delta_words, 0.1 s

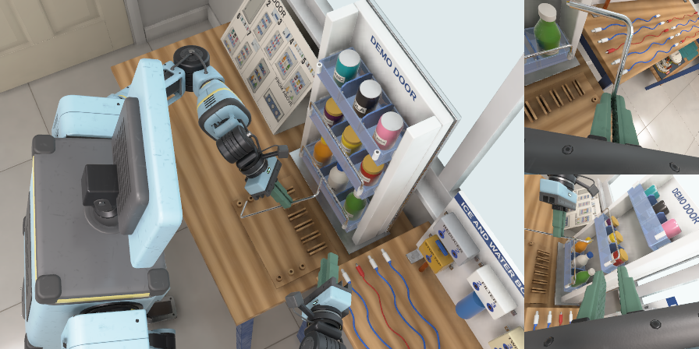R 184 1218 384, 14 28 95, 44 -88 20, 17. L 110 1400 598, 62 68 -41, -30 -28 -91, 5. Base. Camera 1712, 3 90 43, 100 -4 0

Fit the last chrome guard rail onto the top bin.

R right 0 L right 1 up 34 away 5 tipnear 6 ccw 6 tipright 4 close 5 B500500500
